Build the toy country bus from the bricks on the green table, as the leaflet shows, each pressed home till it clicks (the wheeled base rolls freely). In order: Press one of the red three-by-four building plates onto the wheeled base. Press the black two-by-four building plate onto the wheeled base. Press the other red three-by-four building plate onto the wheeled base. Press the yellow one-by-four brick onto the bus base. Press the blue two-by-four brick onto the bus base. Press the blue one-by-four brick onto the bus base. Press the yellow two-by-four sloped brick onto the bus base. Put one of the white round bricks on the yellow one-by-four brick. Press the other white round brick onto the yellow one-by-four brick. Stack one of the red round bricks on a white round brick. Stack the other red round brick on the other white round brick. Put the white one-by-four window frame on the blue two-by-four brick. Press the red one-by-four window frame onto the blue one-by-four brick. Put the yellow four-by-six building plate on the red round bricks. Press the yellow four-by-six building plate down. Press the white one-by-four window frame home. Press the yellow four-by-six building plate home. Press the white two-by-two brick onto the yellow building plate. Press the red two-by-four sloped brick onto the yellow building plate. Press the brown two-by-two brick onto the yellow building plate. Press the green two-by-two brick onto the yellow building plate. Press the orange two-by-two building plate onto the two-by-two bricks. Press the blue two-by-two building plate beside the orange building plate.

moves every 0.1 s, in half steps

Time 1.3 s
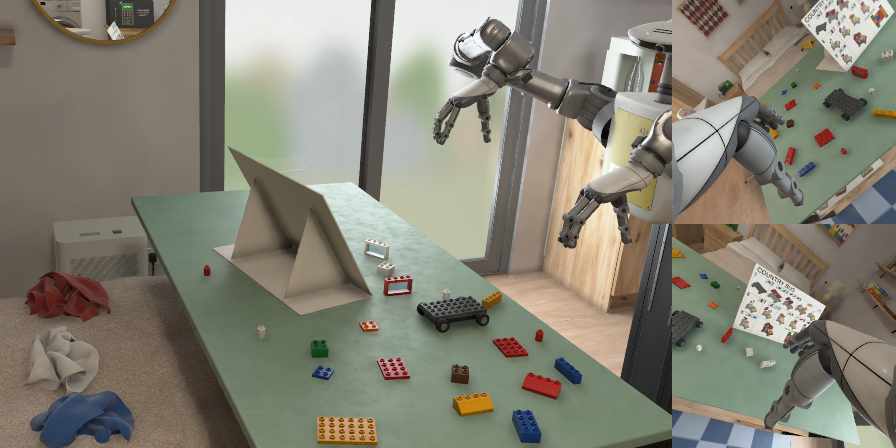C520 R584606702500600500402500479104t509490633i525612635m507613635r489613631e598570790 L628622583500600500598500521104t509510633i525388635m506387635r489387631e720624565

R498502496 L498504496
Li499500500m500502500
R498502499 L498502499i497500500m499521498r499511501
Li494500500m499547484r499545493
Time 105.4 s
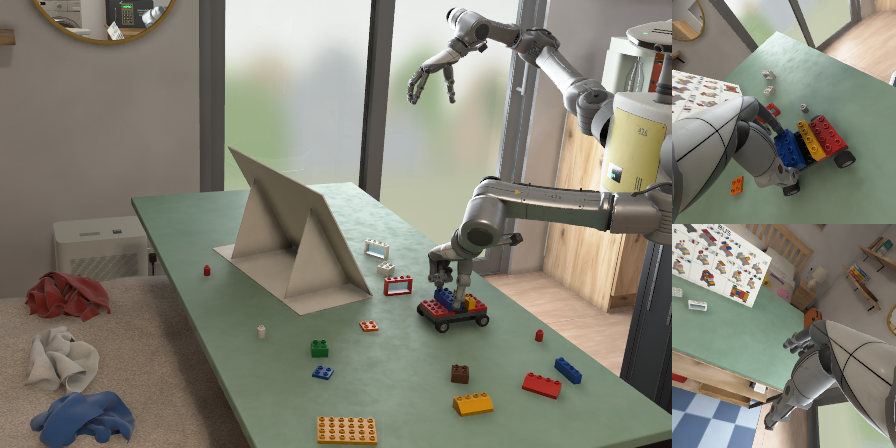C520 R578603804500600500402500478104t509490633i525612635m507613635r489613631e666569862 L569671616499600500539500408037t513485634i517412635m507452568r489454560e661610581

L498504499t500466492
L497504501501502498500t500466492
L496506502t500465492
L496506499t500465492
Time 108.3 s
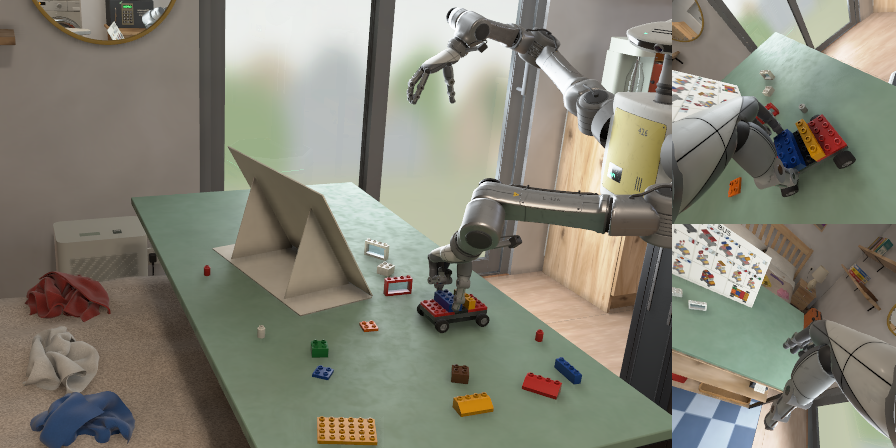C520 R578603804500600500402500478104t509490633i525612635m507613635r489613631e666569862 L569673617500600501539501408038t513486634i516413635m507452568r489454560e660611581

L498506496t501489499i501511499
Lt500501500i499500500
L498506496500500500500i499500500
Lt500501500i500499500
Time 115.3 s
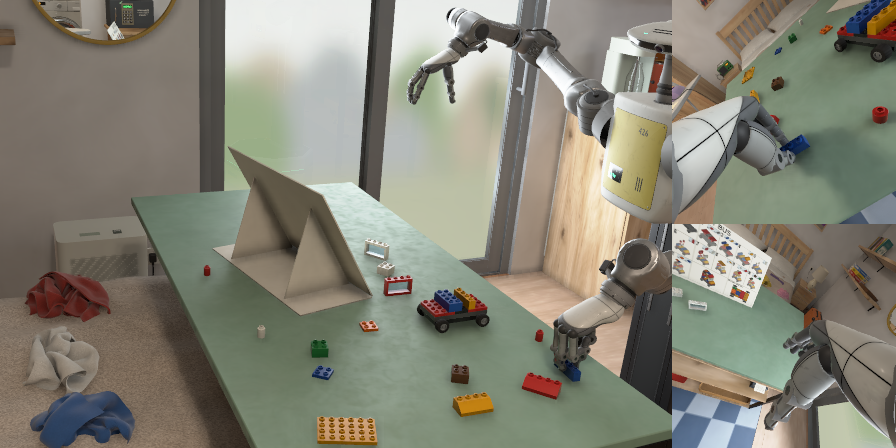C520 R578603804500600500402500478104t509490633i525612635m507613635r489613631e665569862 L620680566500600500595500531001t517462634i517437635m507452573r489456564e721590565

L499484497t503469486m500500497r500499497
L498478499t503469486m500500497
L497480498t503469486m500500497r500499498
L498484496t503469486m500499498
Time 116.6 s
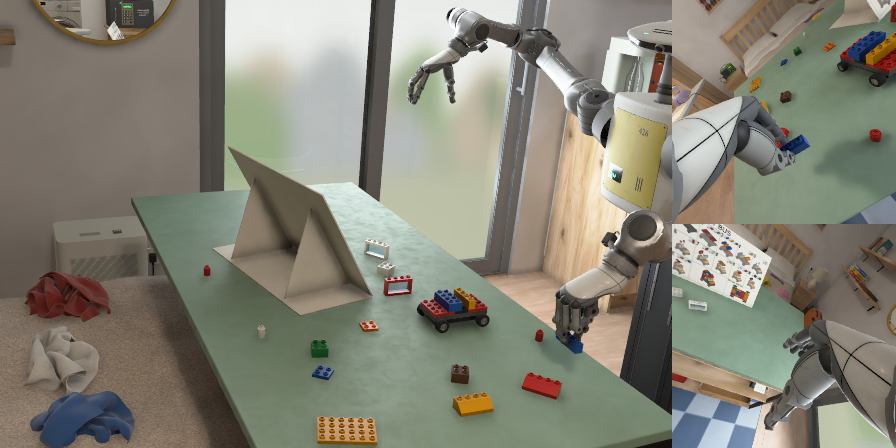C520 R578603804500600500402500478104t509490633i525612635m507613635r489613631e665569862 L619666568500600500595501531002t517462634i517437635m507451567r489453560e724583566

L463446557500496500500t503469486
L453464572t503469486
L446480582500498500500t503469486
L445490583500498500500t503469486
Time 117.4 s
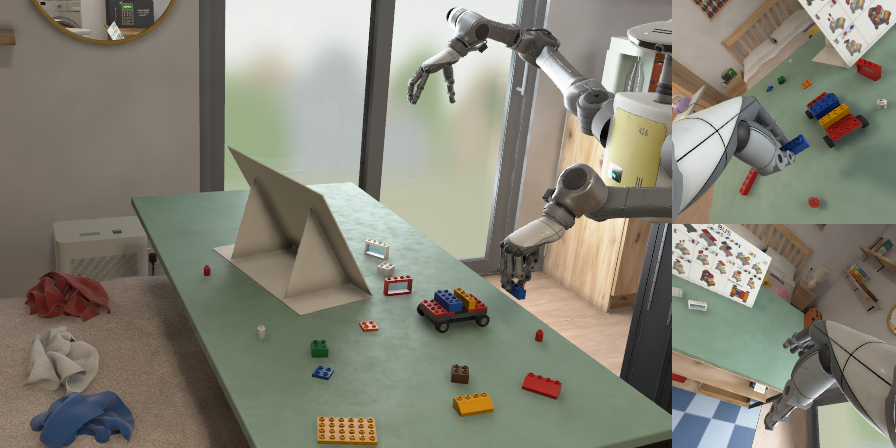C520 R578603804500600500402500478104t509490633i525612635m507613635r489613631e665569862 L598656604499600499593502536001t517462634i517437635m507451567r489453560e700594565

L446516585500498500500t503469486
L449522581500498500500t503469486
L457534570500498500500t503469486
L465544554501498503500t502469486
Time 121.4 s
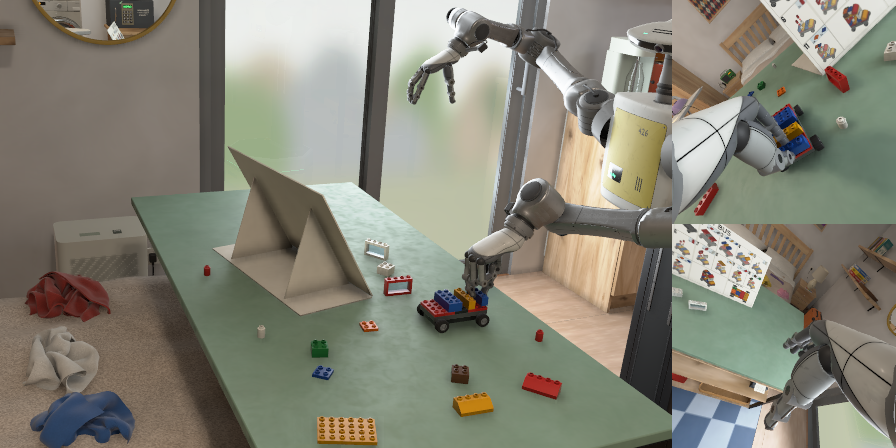C520 R578603804500600500402500478104t509490633i525612635m507613635r489613631e665569862 L586671623497600496592504538001t517462634i518437635m507451567r489453560e676613572

Lt503469486
Lt503469486
Lt503469486
Lt502476491i504525489
Lt500492497i501509497
L501504498t500501500i501500500
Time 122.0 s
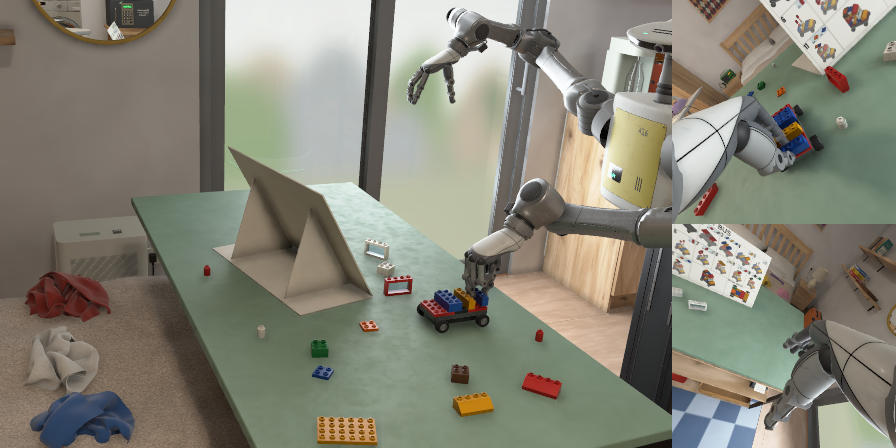C520 R578603804500600500402500478104t509490633i525612635m507613635r489613631e665569862 L586671623497600496592504538002t516462634i517436635m507451567r489453560e676613572

L503504499i501499500
L503500499i500499500
L503488499t500500499
L499476497t500502500i500498500
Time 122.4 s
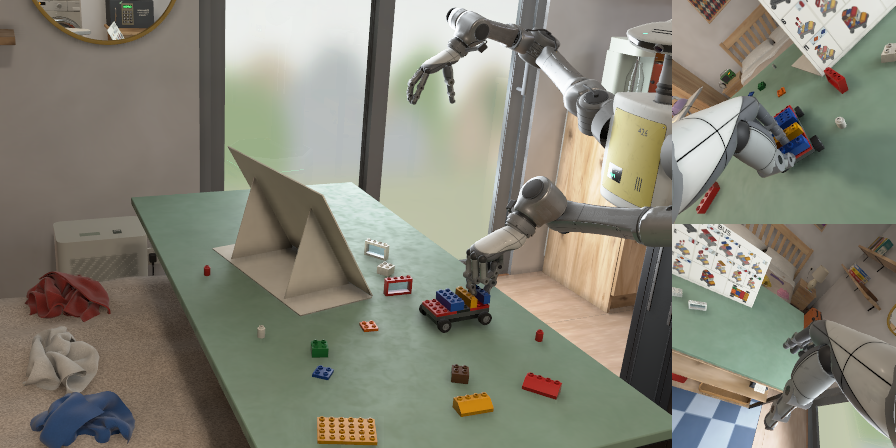C520 R578603804500600500402500478104t509490633i525612635m507613635r489613631e665569862 L587669623497600497592504538006t516465634i517434636m507451567r489453560e677612572

L492472494503502495500t499507500i500493500m500501503r500502503
L482474490506504492500t498511500i499490500m500501505r500503507
L469484486507506490500t498511500i499489500m500502508r500503507
L459498482507506490500t498510500i499490500m500501508r500501506
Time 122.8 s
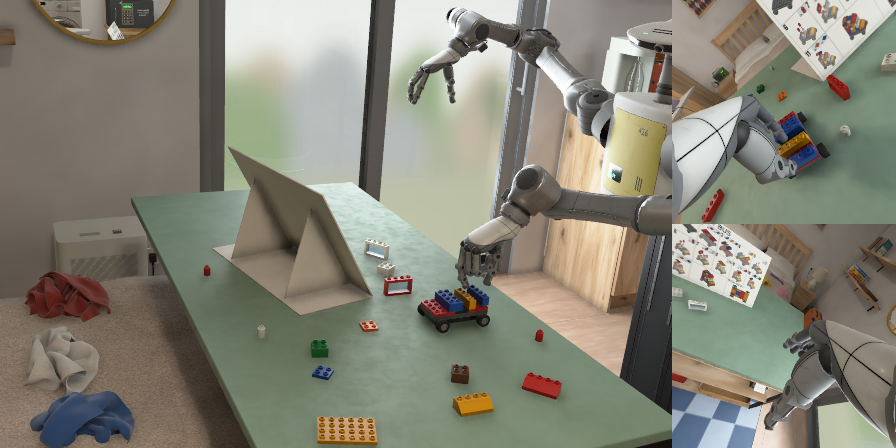C520 R578603804500600500402500478104t509490633i525612635m507613635r489613631e665569862 L584664622502600500593498536020t514475634i517424636m507453573r489456566e675608572

L458504480505506489500t498509500i499490500m500500506r500500504
L464504482504504491500t499507500i500493500m500499504r500500503
L478502490503502495500
hold
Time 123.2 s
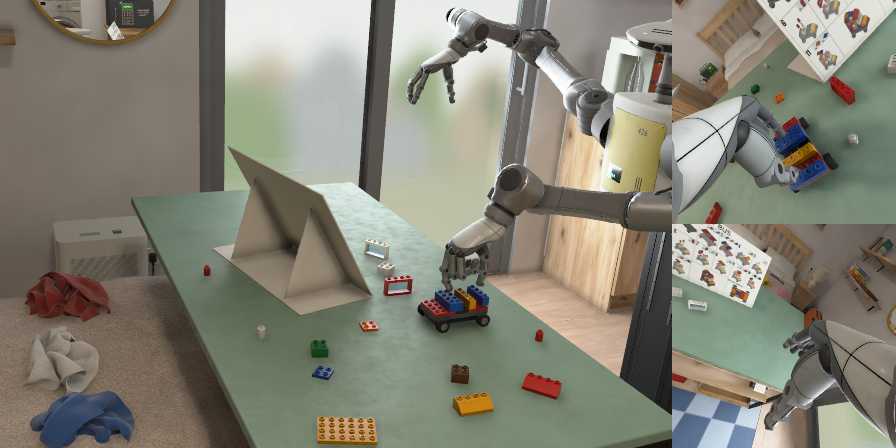C520 R578603804500600500402500478104t509490633i525612635m506613635r489613631e665569862 L577664619509600503594491533035t513484634i516414636m507453580r489456571e671607574

Lt500501500
hold
hold
hold
L499512497e496498502
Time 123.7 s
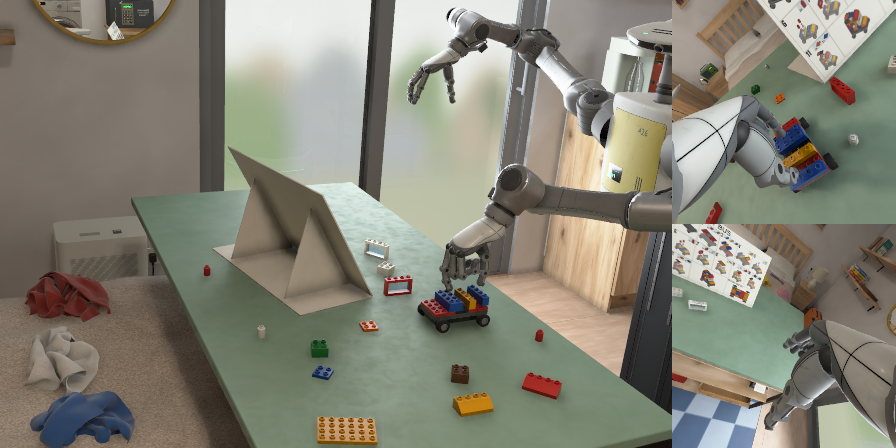C520 R578603804500600500402500478104t509490633i525612635m506613635r489613631e665569862 L577664619508600503594491533035t513485634i517414636m507453580r489456571e671607574

L501520498e496502502
L501520498e496504502
L499514497e496504502
L498510499e496502502
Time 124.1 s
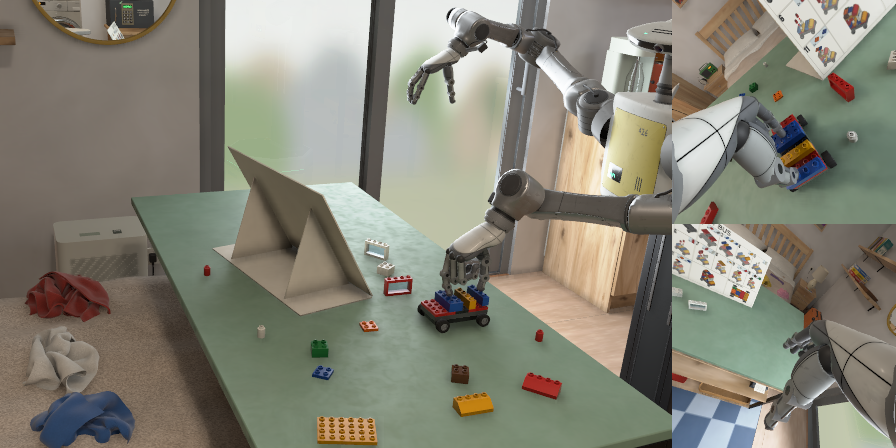C520 R578603804500600500402500478104t509490633i525612635m506613635r489613631e665569862 L578667619508600503594491533036t513485634i517414636m507453580r489456571e671608574

L498510499e496502502
L499512497499500502500e496502502
L499516497
L499516497499500502500
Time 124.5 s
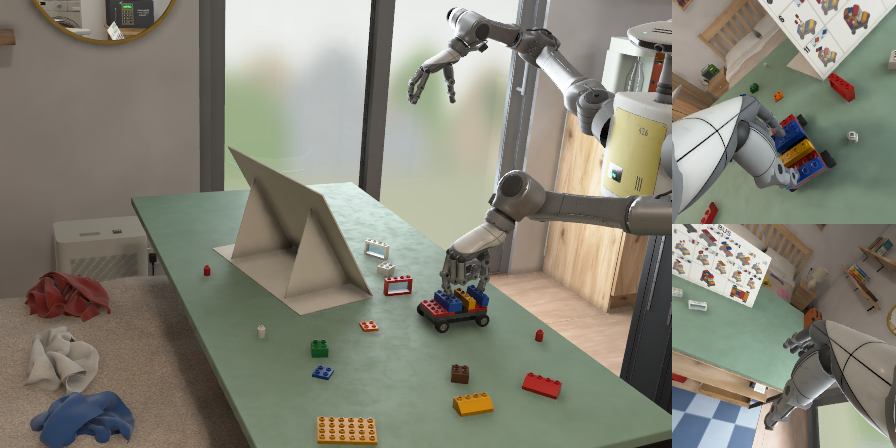C520 R578603804500600500402500478104t509490633i525612635m507613635r489613631e665569862 L578668619507600502594493533037t513486634i516413635m507453580r489456571e671608574

hold
hold
Li500499500
L501518498502500501500
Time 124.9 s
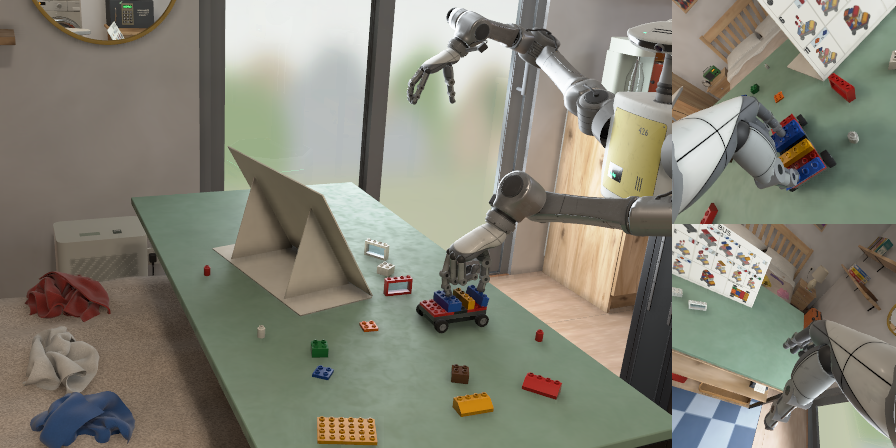C520 R578603804500600500402500478104t509490633i525612635m507613635r489613631e665569862 L578668619506600502594494533038t512487634i516412635m507453580r489456571e671608574

L501522498501500503500t500498501
L501524498499500504500
L503526499498500503500i500501500
L504528498498498503500i500502500
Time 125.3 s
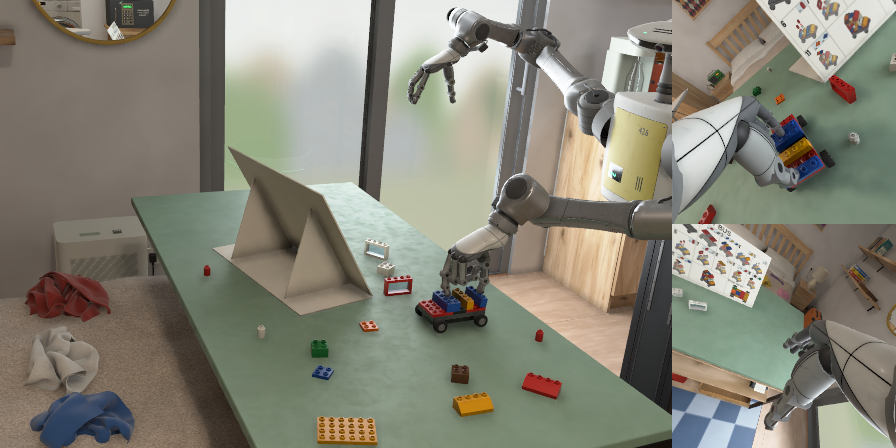C520 R578603804500600500402500478104t509490633i525612635m507613635r489613631e665569862 L578668620501600501594499533038t513486634i516411635m507453580r489456571e673610574

L502530497499500504500
L501532498499500504500
Li501500501
L501534498
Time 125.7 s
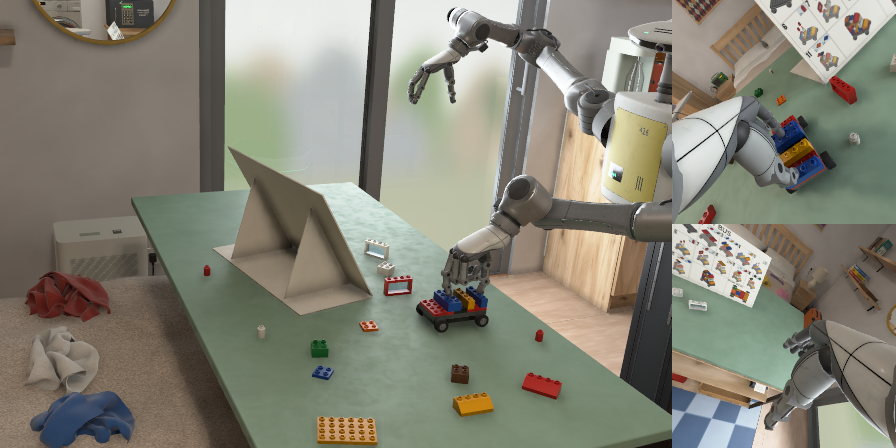C520 R579603804500600500402500478104t509490633i525612635m506613635r489613631e665569862 L578668620499600500594501533037t513485634i516412635m507453580r489456571e673611573

hold
Lt500501500
L499532497
L499524497501500498500t500501500
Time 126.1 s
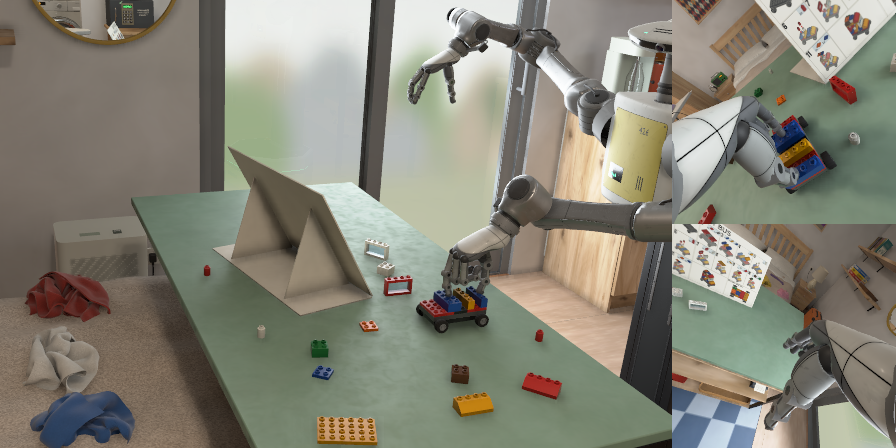C520 R578603804500600500402500478104t509490633i525612635m507613635r489613631e665569862 L578668620499600500594501533037t513485634i516412636m507453580r489456571e673611573

L499514497502500494500t500501500
L499506497t500502501i501500500
L499496497
L501488498
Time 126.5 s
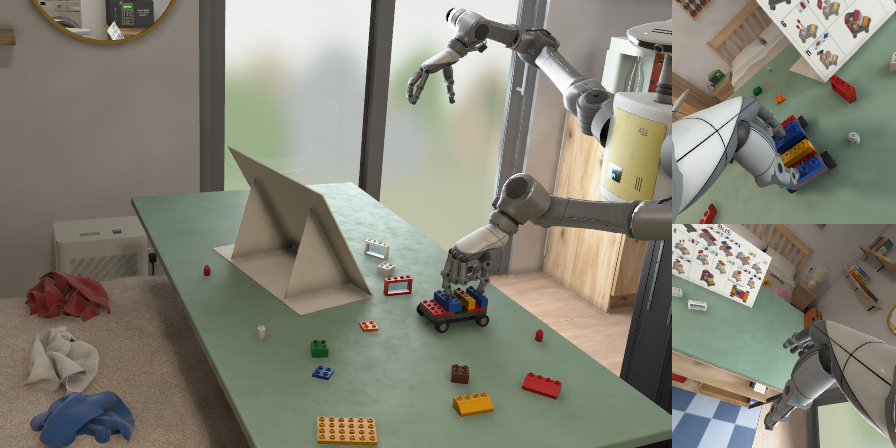C520 R578603804500600500402500478104t509490633i525612635m507613635r489613631e665569862 L578668619502600500594498533038t512486634i517413636m507453580r489456571e673610574

L501482498t500501500
L500488500t500499500i499500500
L498498499501500498500
hold
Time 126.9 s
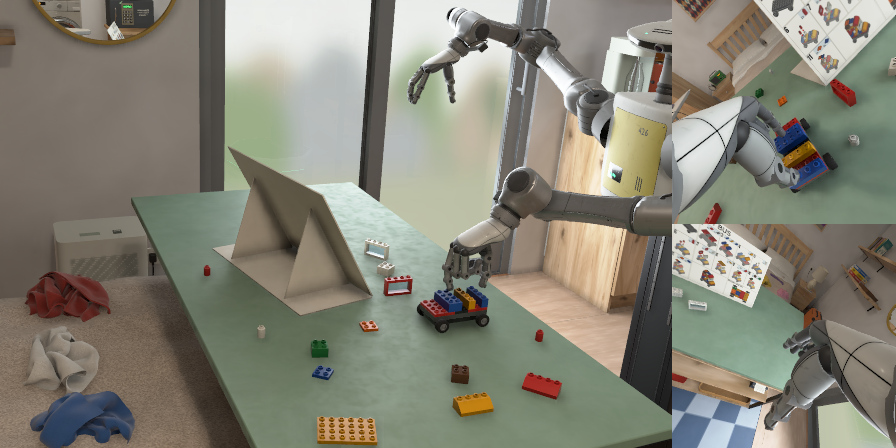C520 R578603804500600500402500478104t509490633i525612635m507613635r489613631e666569862 L578665620502600501594498533038t512487634i516412636m507453580r489456571e673608573

hold
hold
hold
L499500497t499505500i500495500
L497496493t499508499i500491499
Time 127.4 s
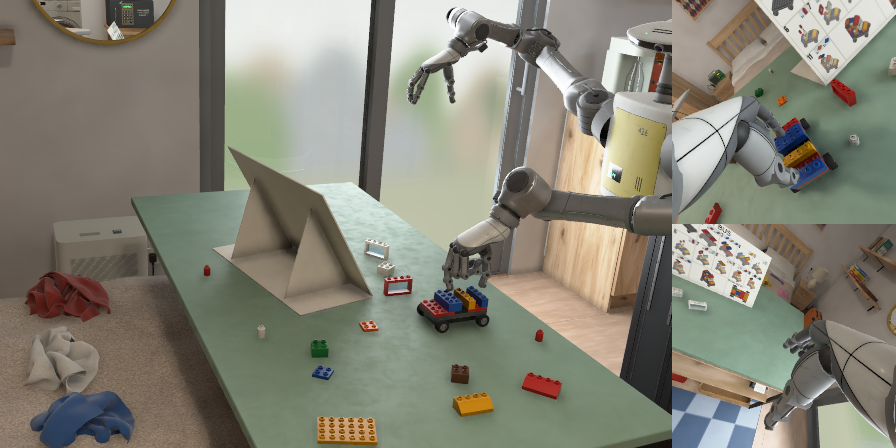C520 R578603804500600500402500478104t509490633i525612635m507613635r489613631e665569862 L578664620502600501594498533039t512487635i516411636m507453580r489456571e673608573

L496488481
L496482461i500496500
L495484433e522472489
L495490412t500501500e532472486
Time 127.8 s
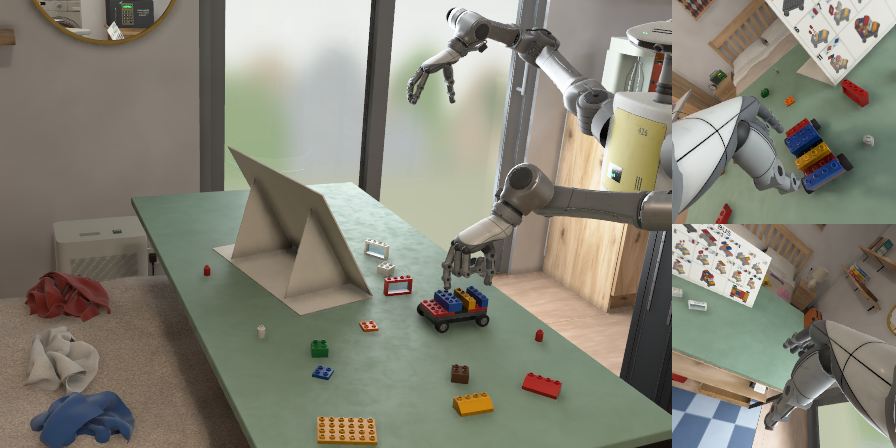C520 R578603804500600500402500478104t509490633i525612635m507613635r489613631e665568862 L578661612502600501594498533050t511494634i516403635m507453580r489456571e677604572

L495498399499498502500e533478484
L494504393
L492508392
L493510393
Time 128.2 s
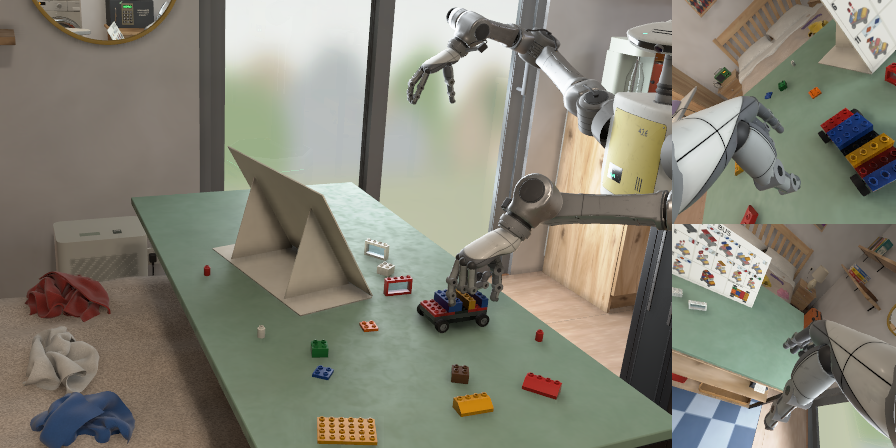C520 R578603804500600500402500478104t509490633i525612635m507613635r489613631e665569862 L576660590502600500594498534050t511495634i516403636m507453580r489456571e683601569

L495512392
L495512392501500503500
L493512393
L493514393499498502500e502492501
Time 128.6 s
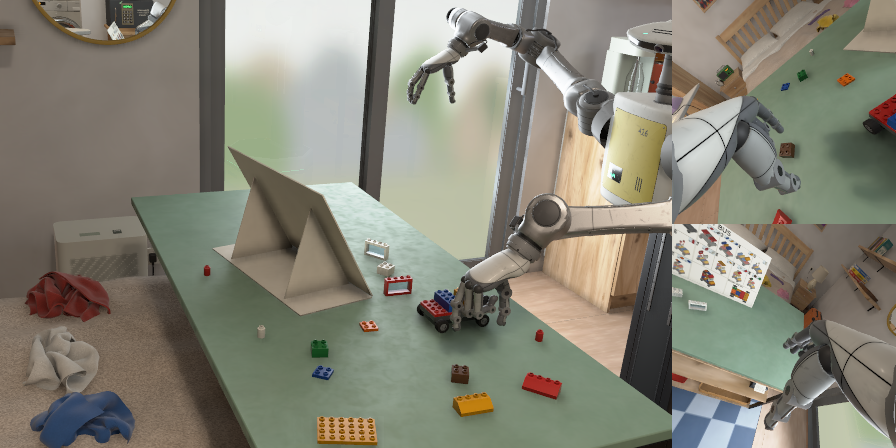C520 R578603804500600500402500478104t509490633i525612635m507613635r489613631e666569862 L576662571501600501594499534050t511495634i516403636m507453580r489456571e686601568

L493516393
L492516395
L493516401
L494514411
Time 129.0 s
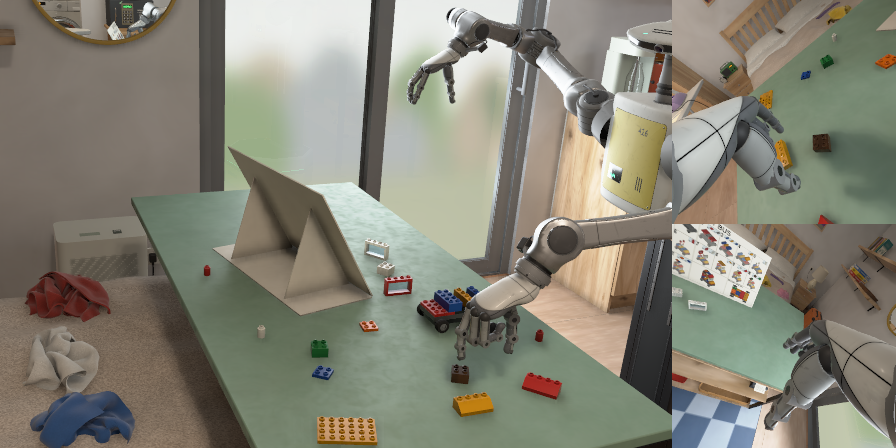C520 R578603804500600500402500478104t509490633i525612635m507613635r489613631e666569862 L575665546501600501594499534050t511495634i516403636m507453580r489456571e683602569

L495512431
L494510452
L497506473
hold
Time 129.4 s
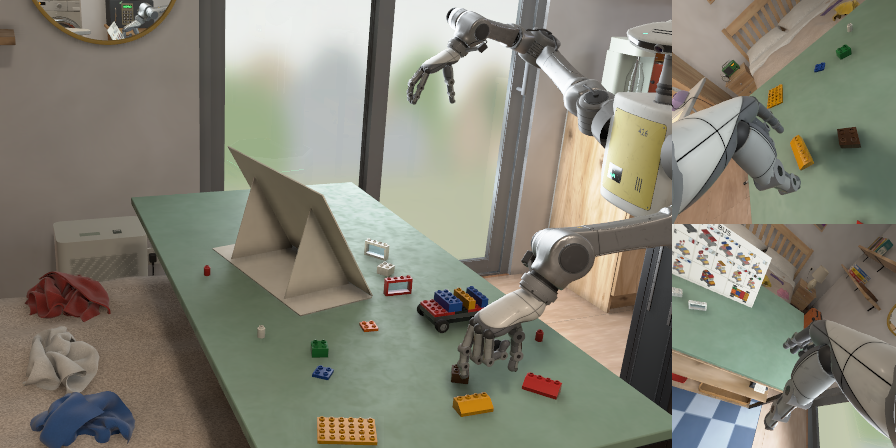C520 R578603803500600500402500478104t509490633i525612635m507613635r489613631e666569862 L574666536501600501594499534050t511495634i516403636m507453580r489456571e679605571

L498504496499500502500
hold
hold
hold
hold
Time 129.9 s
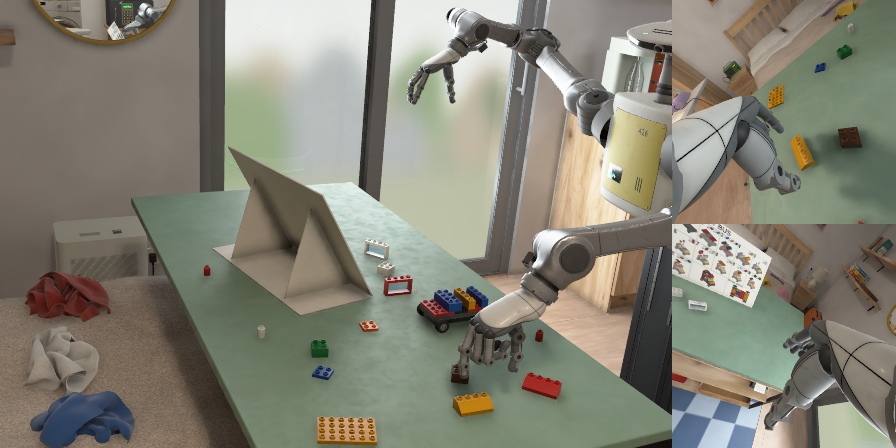C520 R578603804500600500402500478104t509490633i525612635m507613635r489613631e666569862 L574666536500600500594500534050t511495634i516403636m507453580r489456571e680605570

L482520495
L468538490
L470558491498502499500
L480570494498502499500
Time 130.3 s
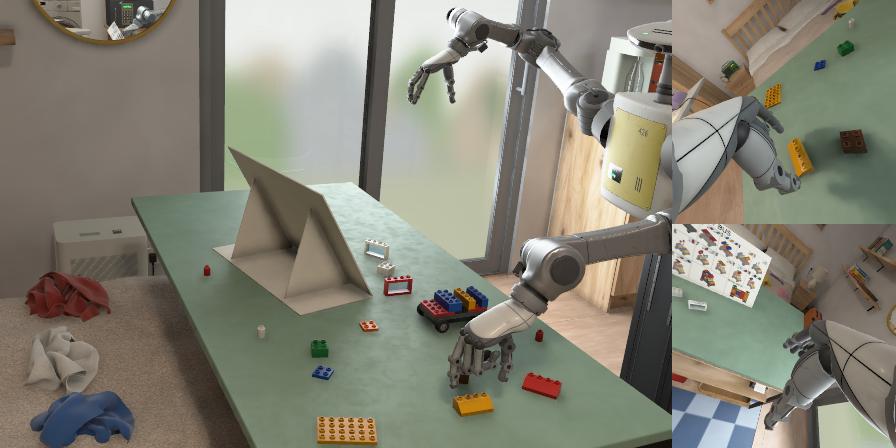C520 R578603804500600500402500478104t509490633i525612635m506613635r489613631e666569862 L570672535500600500594500534050t511495634i516403636m507453580r489456571e673609573

L492562494
L496544495e499506502
L499524494e502494497
Le506496495
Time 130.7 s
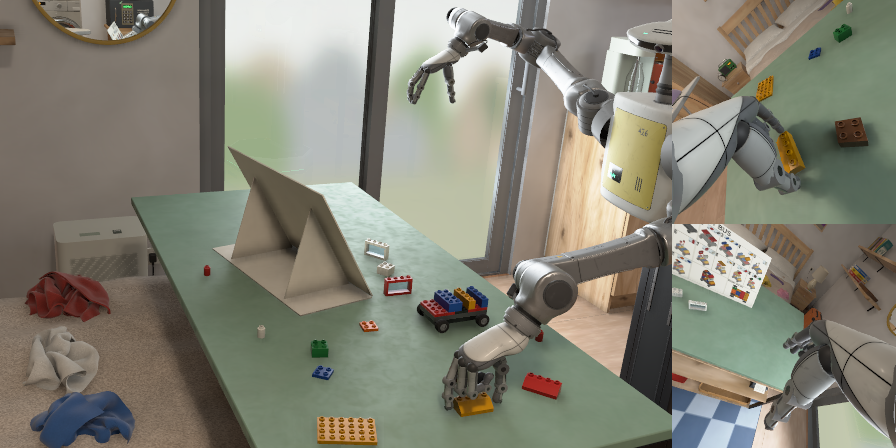C520 R578603803500600500402500478104t509490633i525612635m507613635r489613631e666569862 L569681535500600500594500533050t511495634i516403636m507453580r489456571e671613575

L498506496
hold
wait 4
L496504495
hold
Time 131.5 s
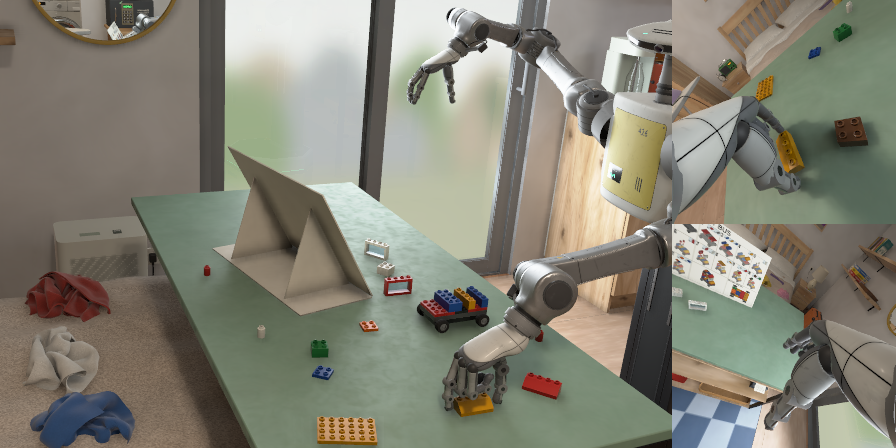C520 R578603804500600500402500478104t509490633i525612635m507613635r489613631e666569862 L569682535500600500594500533050t511495634i516403636m507453580r489456571e671614575

L496506495
hold
L496504495
Lt500498500i500501500
Lt501494500i500504500
Li500504500
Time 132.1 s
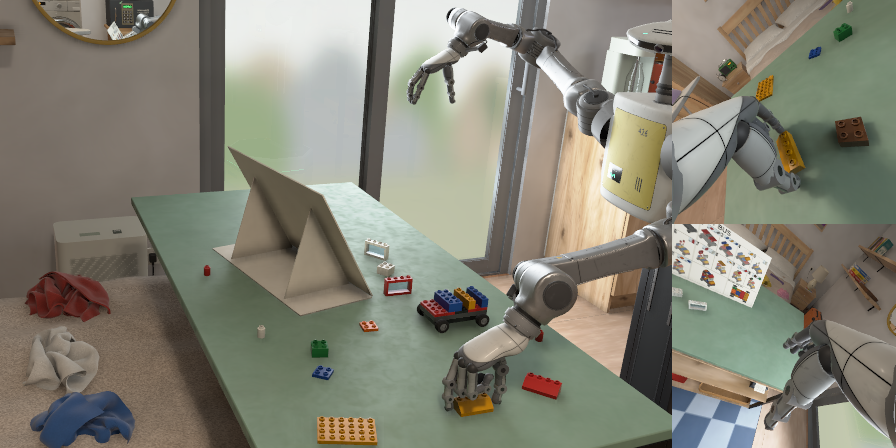C520 R578603804500600500402500478104t509490633i525612635m506613635r489613631e666569862 L569682535500600500594500533047t512492634i516405636m507453580r489456571e671614575

Lt501495500i500504500
Lt501495500i500505500
hold
Lt500501500i501500500
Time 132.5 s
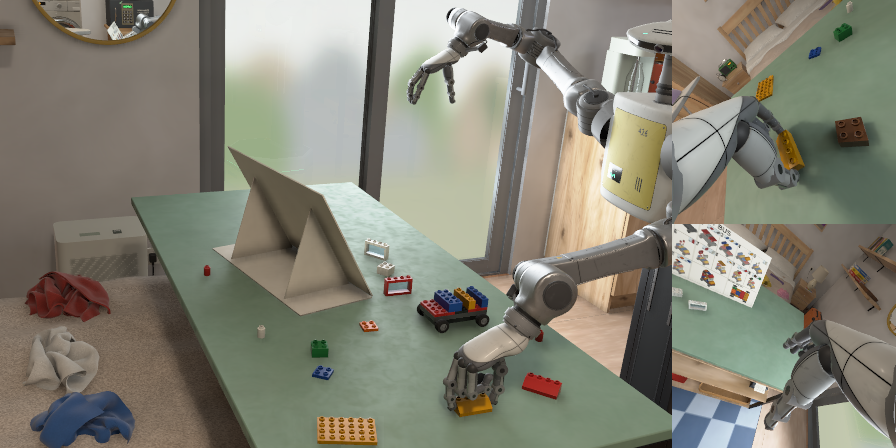C520 R578603804500600500402500478104t509490633i525612635m507613635r489613631e666569862 L569682535500600500594500533040t512487634i516409636m507453580r489456571e671614575

Lt500489499i501512499m500500499r500500499
Lt501476497i502525497m500500496r500500497
Lt503465493i503534493
Lt503466493m500500497r500500497
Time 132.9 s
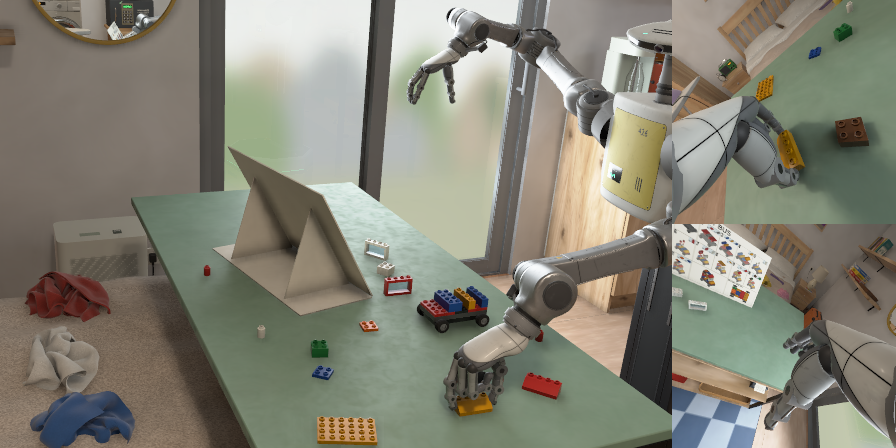C520 R578603804500600500402500478104t509490633i525612635m507613635r489613631e666569862 L569682535500600500594500533037t513486634i517412635m507453577r489456568e671614575

L496502495t503464492i503534492m500500497r500500497
L496500495t503465492m500500497r500500497
L498494496t503465492m500500497r500499497
L498490496t503465492m500500497r500499497
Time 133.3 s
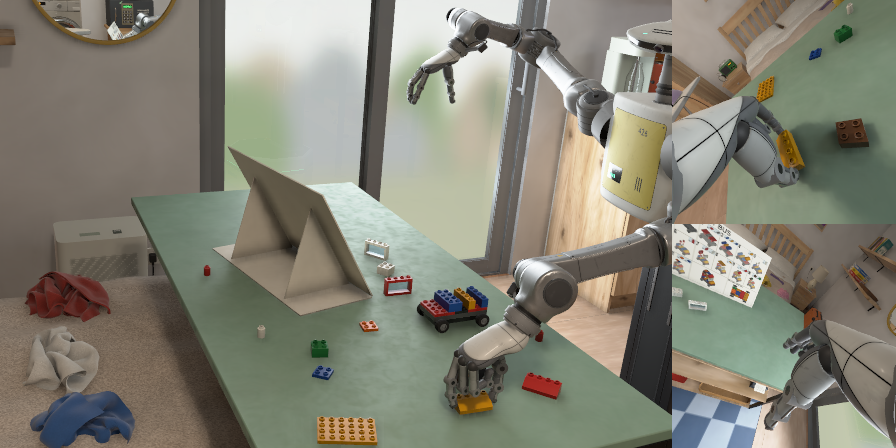C520 R578603804500600500402500478104t509490633i525612635m506613635r489613631e666569862 L569681535500600500594500533037t513485634i516412635m507453573r489456565e671613575

L498484496t503465492m500500497r500499497
L496480495t503465491m500500497r500499497
L497482493t503465491m500499497
L498486496t503465492r500499499
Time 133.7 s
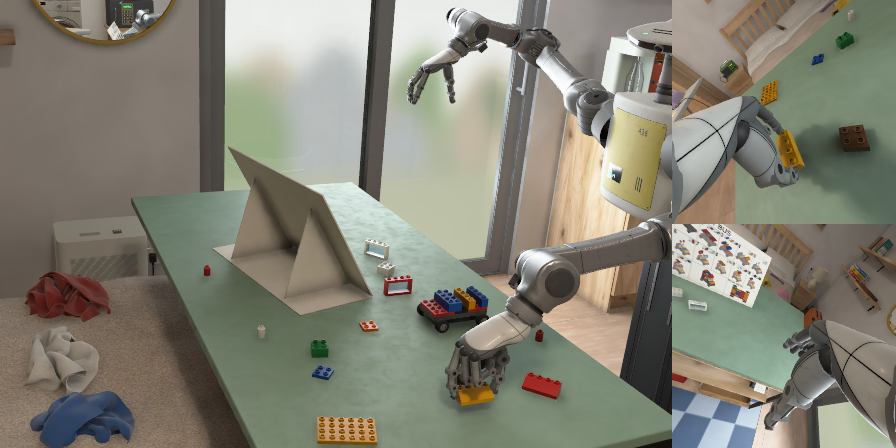C520 R578603804500600500402500478104t509490633i525612635m507613635r489613631e666569862 L569676535500600500594500534037t513485634i516412635m507452568r489455561e672611574

Lt503465492r500499499
L496500495t503465492
Lt503465492
Lt503465492
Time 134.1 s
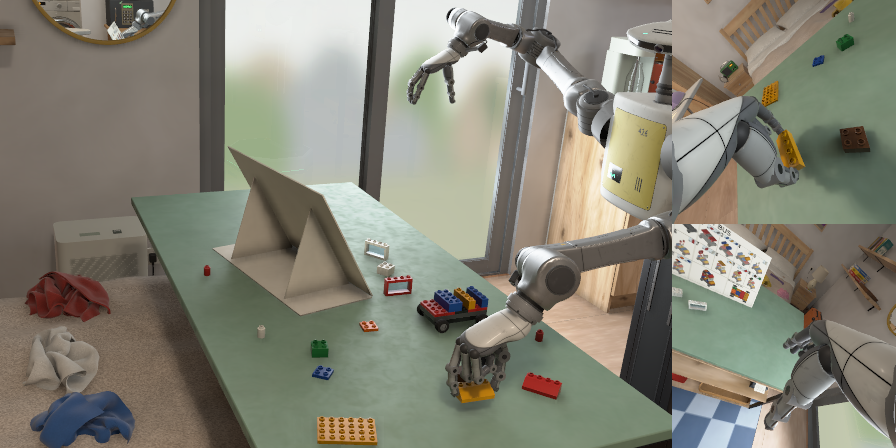C520 R578603804500600500402500478104t509490633i525612635m506613635r489613631e666569862 L569675535500600500594500533037t513485634i516412635m507452568r489454560e672610574

L497500498t503465492
L497482498500502500500t503465492
L497464498500506500500t503465492
L497452508500518500500t503465492
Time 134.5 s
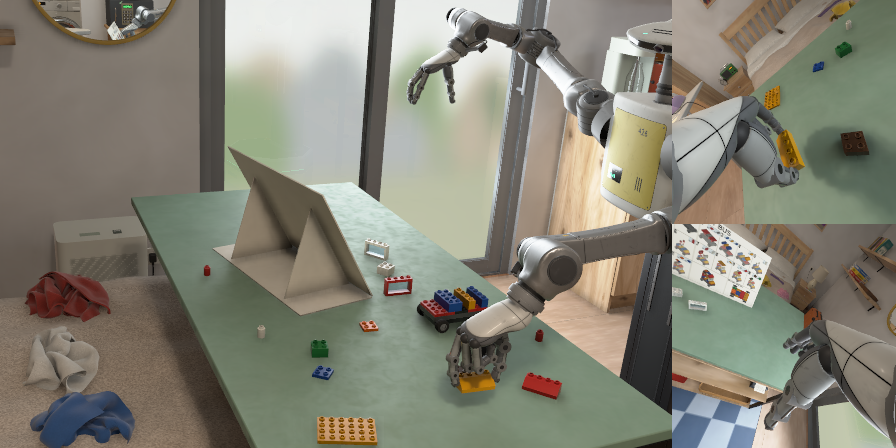C520 R578603804500600500402500478104t509490633i525612635m506613635r489613631e666569862 L569669535500600500595500530037t513485634i516412635m507452568r489454560e673608574

L496450524501528498500t503465492
L493454541501534498500t503465492
L492464553501538498500t503465492
L491476562501538498500t503465492e512474494
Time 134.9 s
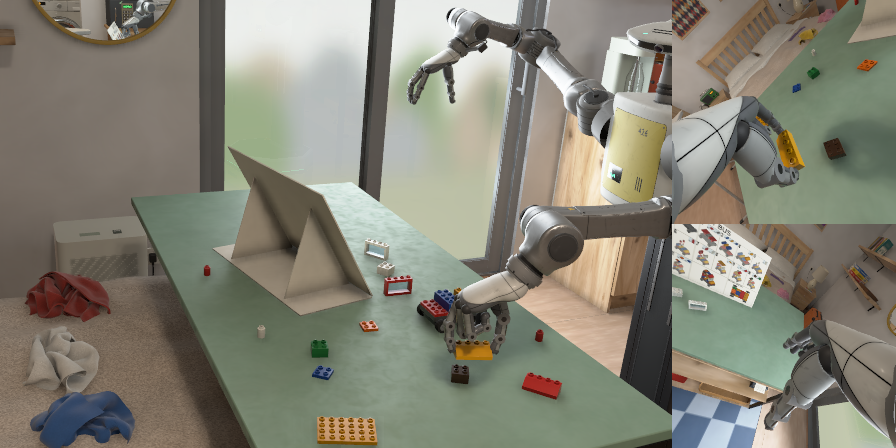C520 R578603804500600500402500478104t509490633i525612635m507613635r489613631e666569862 L568660544500600499600500509037t513485634i516412635m507452568r489454560e674604573

L491484566503536499500t503465492
L491490569503536499500t503465492
L491494569501538498500t503465492
L491498569501538498500t503465492
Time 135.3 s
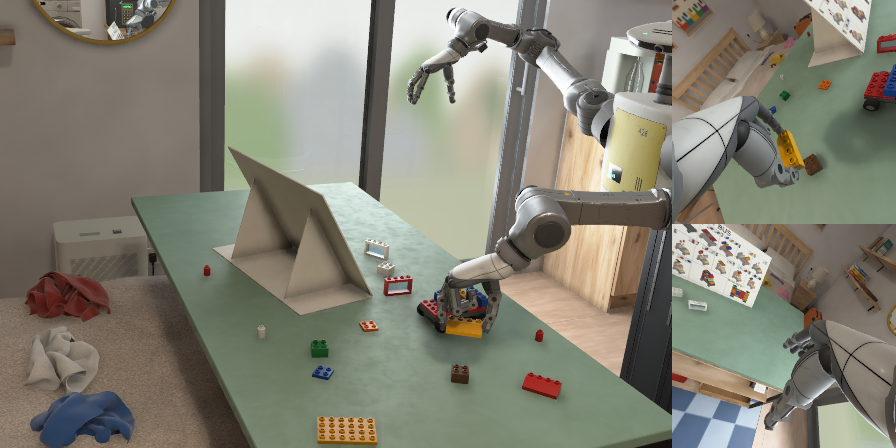C520 R578603804500600500402500478104t509490633i525612635m507613635r489613631e666569862 L567657561500600499598499478037t513485634i516412635m507452568r489454560e674602573

L491498569503538499500t503465492
L492502572503538499500t503465492
L492504572501538498500t503465492e487494505
L492506572501536498500t503465492
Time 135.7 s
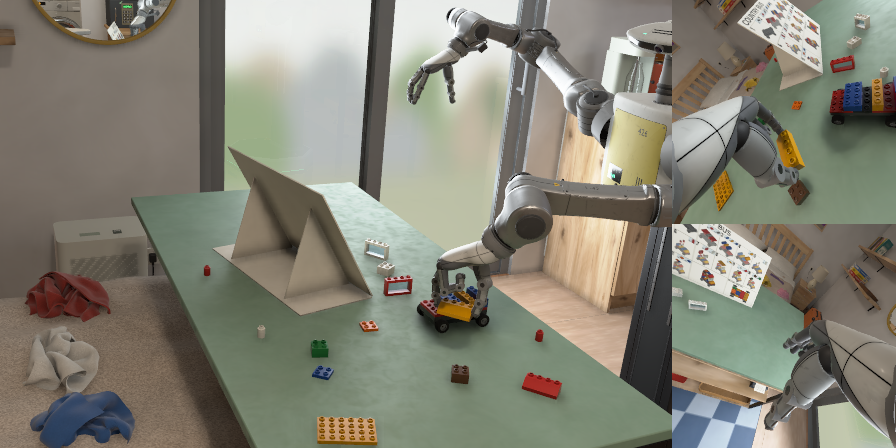C520 R578603804500600500402500478104t509490633i525612635m507613635r489613631e666569862 L566656574500600499590499456037t513485634i516412635m507452568r489454560e671603574

L492504572501536498500t503465492
L490506571503536499500t503465491
L491508569503538499500t503465491
L491508569501538498500t503465492
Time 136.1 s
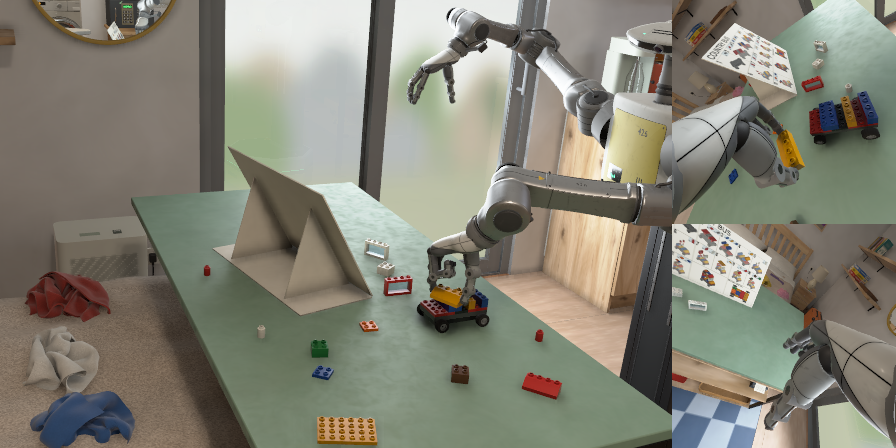C520 R578603804500600500402500478104t509490633i525612635m507613635r489613631e665569862 L564657590500600499574500433037t513485634i516412635m507452568r489454560e666605577

L491508569501536498500t503465492
L490512571500536500500t502465492e469502520
L491516569500536500500t502465492e468500522
L492522560501534498500t502465492
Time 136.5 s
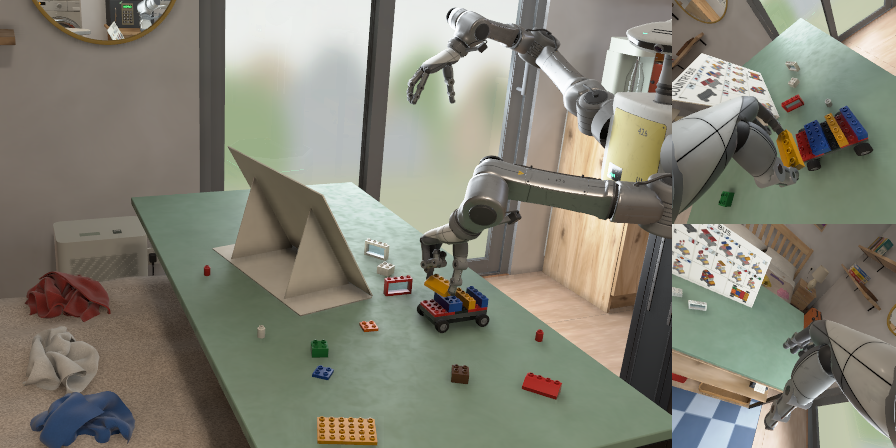C520 R578603804500600500402500478104t509490633i525612635m507613635r489613631e666569862 L563659607500600499551499414037t513485634i516412635m507452568r489454560e659606581

L495528550501530498500t502465491
L496532531501522498500t502465491
L496532512501512498500t502465492
L497520501t502465492
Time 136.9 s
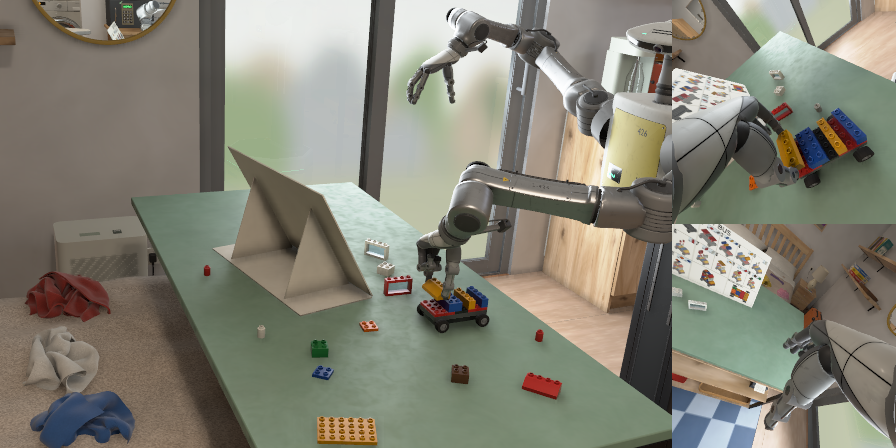C520 R578603804500600500402500478104t509490633i525612635m507613635r489613631e665569862 L562665613501600499539499408037t513485634i516412635m507452568r489454560e654610585

Lt502465492
L497504498500500500500t502465491
Lt502465491
Lt502465492
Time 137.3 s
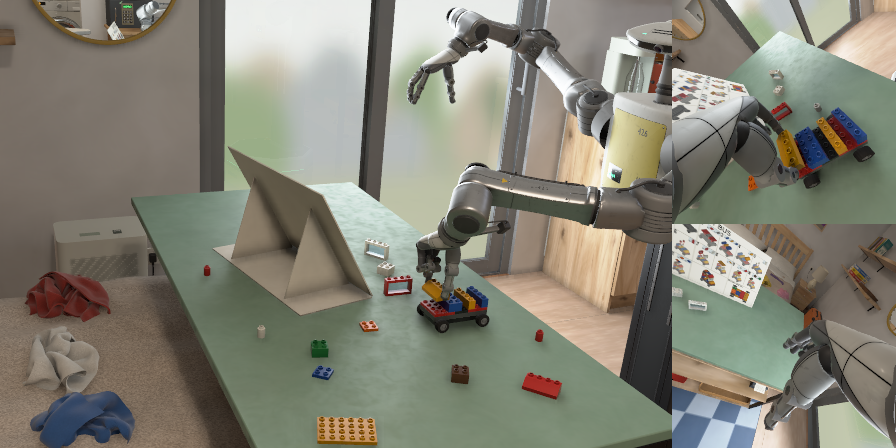C520 R578603804500600500402500478104t509490633i525612635m506613635r489613631e666569862 L562665614501600499539499408037t513485634i516412635m507452568r489454560e654611586

Lt502465492
Lt502465492
Lt502465491
Lt502465491
Lt502465492
Lt502465492
Lt502465492
Lt502465491
Lt502465491
Lt502465492
L499508497502500501500t502465492
L499512497t502465492
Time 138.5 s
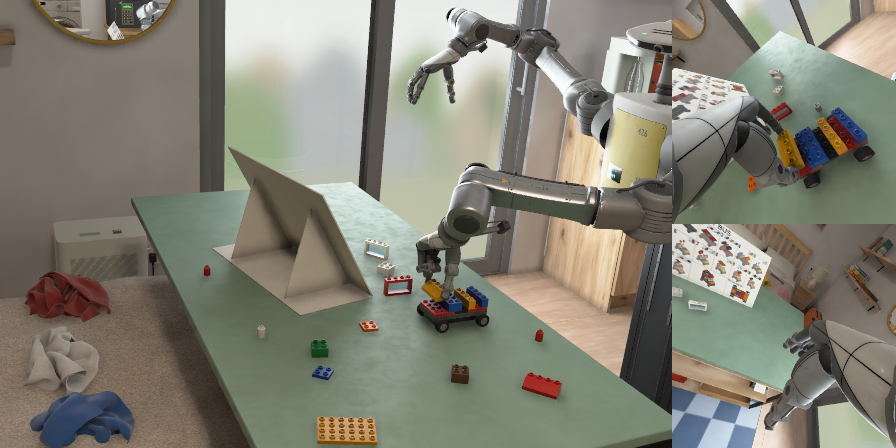C520 R578603804500600500402500478104t509490633i525612635m507613635r489613631e666569862 L562665614500600499539499408037t513485634i516412635m507452568r489454560e654611586

L499510497502502501500t502465491
Lt502465491
L497504498t502465491
Lt502465492
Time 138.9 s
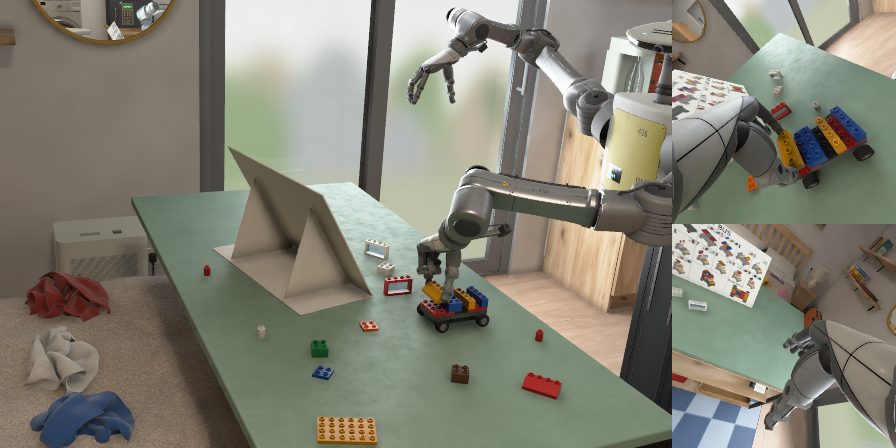C520 R578603804500600500402500478104t509490633i525612635m507613635r489613631e666569862 L562666614500600500538500407037t513485634i516412635m507452568r489454560e654611586

Lt502465492
Lt502465492
Lt502465491
Lt502465491
Lt502465491
Lt502465492
Lt502465492
Lt502465492
Lt502465491
L497508498t502465491
